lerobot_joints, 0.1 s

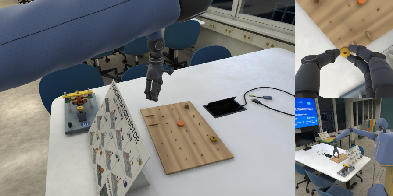R joints 109 37 -125 89 -68 16 -45, 848 -321 111, -2 0 -100, -100 -10 2, 19, tips 0 -21 176, 15 21 178, -15 20 178. Torso joints 620. Base. Camera 123 -710 650, 71 43 -56, 51 -86 -1
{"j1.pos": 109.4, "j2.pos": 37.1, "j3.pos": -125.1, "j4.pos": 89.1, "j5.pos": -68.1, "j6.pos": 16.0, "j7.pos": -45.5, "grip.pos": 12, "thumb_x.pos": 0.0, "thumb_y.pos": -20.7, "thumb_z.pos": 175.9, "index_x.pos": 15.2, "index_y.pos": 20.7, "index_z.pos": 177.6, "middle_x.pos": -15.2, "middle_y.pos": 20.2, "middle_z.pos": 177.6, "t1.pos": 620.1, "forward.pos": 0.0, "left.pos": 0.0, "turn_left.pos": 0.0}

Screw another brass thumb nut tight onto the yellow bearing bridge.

{"j1.pos": 110.9, "j2.pos": 35.3, "j3.pos": -124.2, "j4.pos": 93.5, "j5.pos": -68.7, "j6.pos": 16.3, "j7.pos": -48.6, "grip.pos": 2, "thumb_x.pos": 0.0, "thumb_y.pos": -7.4, "thumb_z.pos": 171.1, "index_x.pos": 15.2, "index_y.pos": 10.9, "index_z.pos": 174.7, "middle_x.pos": -15.2, "middle_y.pos": 9.2, "middle_z.pos": 174.0, "t1.pos": 620.5, "forward.pos": 0.0, "left.pos": -0.1, "turn_left.pos": 0.0}
